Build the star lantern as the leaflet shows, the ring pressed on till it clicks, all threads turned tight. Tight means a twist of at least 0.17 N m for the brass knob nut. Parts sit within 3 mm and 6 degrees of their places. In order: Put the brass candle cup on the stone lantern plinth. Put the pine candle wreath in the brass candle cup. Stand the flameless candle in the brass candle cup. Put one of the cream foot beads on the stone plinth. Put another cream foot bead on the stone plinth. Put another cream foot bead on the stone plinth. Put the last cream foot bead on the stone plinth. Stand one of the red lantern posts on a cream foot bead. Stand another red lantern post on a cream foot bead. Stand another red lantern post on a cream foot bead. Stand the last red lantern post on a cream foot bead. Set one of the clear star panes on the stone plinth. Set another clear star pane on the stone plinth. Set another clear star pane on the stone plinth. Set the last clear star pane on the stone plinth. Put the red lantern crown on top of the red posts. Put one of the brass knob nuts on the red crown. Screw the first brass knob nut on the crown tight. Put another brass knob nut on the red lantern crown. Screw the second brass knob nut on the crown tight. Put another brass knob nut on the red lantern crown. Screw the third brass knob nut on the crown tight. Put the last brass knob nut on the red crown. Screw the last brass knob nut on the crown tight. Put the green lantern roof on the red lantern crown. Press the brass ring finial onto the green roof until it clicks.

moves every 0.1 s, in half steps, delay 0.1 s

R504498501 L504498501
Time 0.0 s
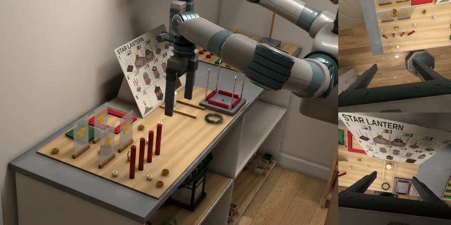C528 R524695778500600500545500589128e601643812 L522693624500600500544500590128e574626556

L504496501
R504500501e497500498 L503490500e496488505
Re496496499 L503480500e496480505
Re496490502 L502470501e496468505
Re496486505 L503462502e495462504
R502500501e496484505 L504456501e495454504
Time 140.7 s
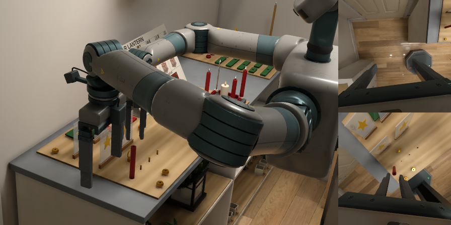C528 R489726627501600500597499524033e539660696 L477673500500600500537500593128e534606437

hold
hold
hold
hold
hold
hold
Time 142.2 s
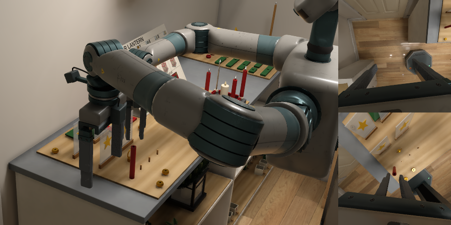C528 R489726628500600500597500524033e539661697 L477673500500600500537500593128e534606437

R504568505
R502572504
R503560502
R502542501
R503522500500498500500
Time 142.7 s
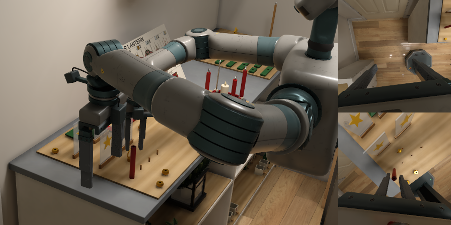C528 R489739629500600500597500523033e541668696 L477673500500600500537500593128e534605437

hold
hold
hold
R503498502500500500480
hold
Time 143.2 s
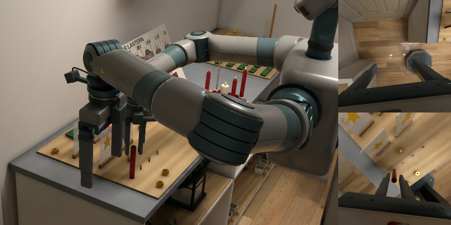C528 R489741628500600500597500524027e541668696 L477673500500600500537500593128e534605437

hold
R503498500
hold
R503498500500500500495
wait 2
R503474502
R505450504
R507426511
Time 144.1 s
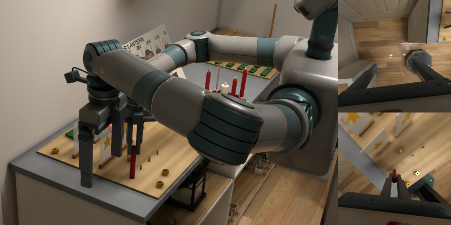C528 R489740628500600500597500524017e541667697 L477673500500600500537500593128e534605437

R514420521
R524418544
R536422568
R549432599
R563446625500498500500
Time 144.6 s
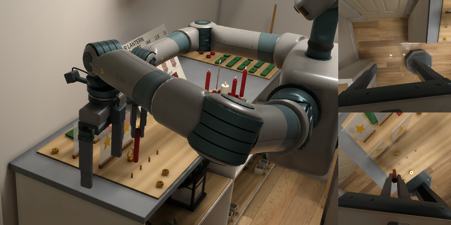C528 R494722638499600500597501524017e546658706 L477673500500600500537500593128e534605437

R572456639
R574462646
R575464647501498498500
R575464647
R574462646501498498500e628474574
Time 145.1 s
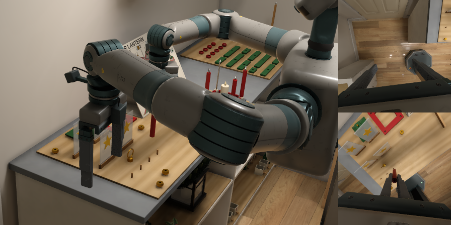C528 R508714668499600500597501526017e571653726 L477673501500600500537500593128e534605437

R574464646e628472564
R575464647501498498500
R575464647
R574464649500498500500
R574464649502498501500
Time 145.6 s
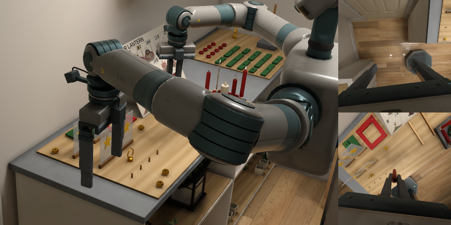C528 R522708695500600500596500527017e598648738 L477673501500600500537500593128e534605437

R574464649
R574464646503498500500
R574464646
R574464646501498498500
R574464646e580486501
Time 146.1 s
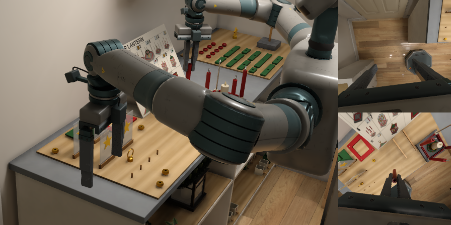C528 R536701726499600500596501528017e622647741 L477673501500600500537500593128e534605437

R574462646503498500500
R574462646503498500500
R574464646503498500500
R574464646
R574464646503498500500
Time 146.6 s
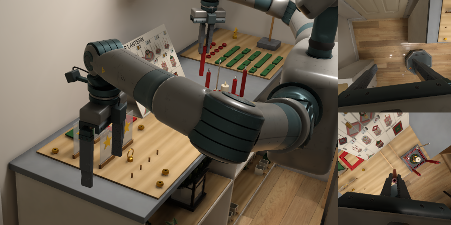C528 R551693756499600500595501530017e634644741 L477673501500600500537500593128e534605437

R574462646
R572464645503498500500
R574468646503498500500
R569480640
R553506607
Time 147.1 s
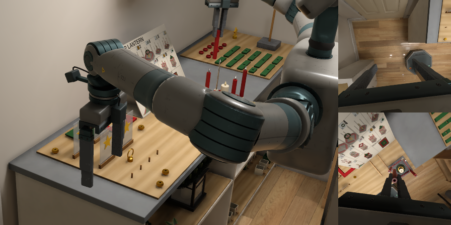C528 R567687787499600499595501531017e634643741 L477673501500600500537500593128e533605437

R534534570
R517544534
R507536513
R502524501
R501516498
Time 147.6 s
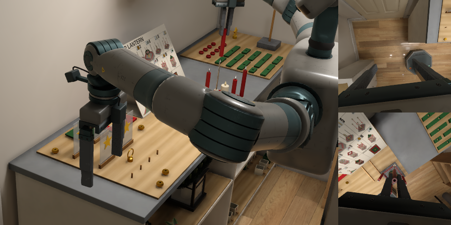C528 R572693799500600501595500531017e633644741 L477673501500600500537500593128e534605437

hold
hold
hold
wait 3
R501498496
R501498493
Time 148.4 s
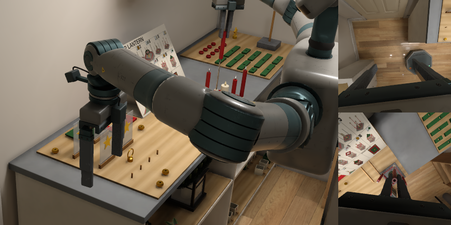C528 R572695799499600501595500531017e634645741 L477673501500600500537500593128e534605437

hold
R499496494
hold
hold
hold
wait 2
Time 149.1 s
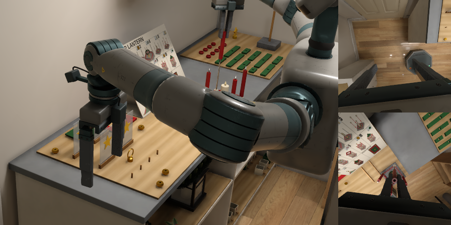C528 R572694798499600501595500531017e634645741 L477673501500600500537500593128e534605437

hold
R503500500
R502500501
hold
R501500498
R501504498e500494500 Le498500503
R502506497
R501508498
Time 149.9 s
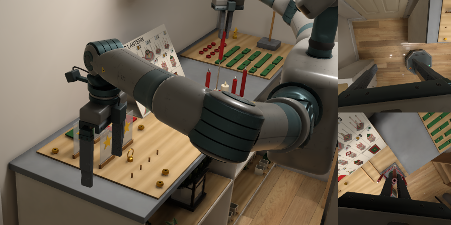C528 R572695799500600501595500531017e634644741 L477673501500600500537500593128e534605437

R501508498
R501506498
hold
hold
hold
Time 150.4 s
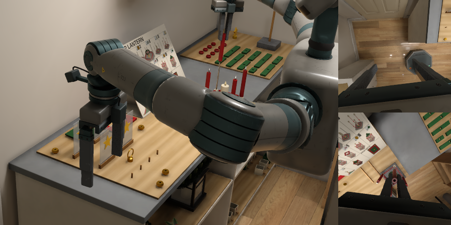C528 R572697799499600501595500531017e634644741 L477673501500600500537500593128e534605437

R502522497
R502546497
R501570498
R501580498
R501586498
